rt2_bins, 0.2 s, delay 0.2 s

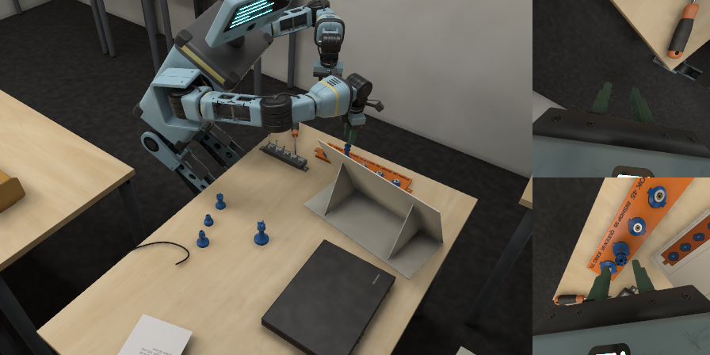R 599 -27 866, 0 -1 -100, 54 -84 0, 39. L 433 228 863, 0 0 -100, -96 -27 0, 34. Base. Camera 815 -1345 1898, -27 67 -69, 93 38 0

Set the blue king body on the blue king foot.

0 128 128 128 128 128 128 166 128 128 128 128 128 128 176 125 135 123
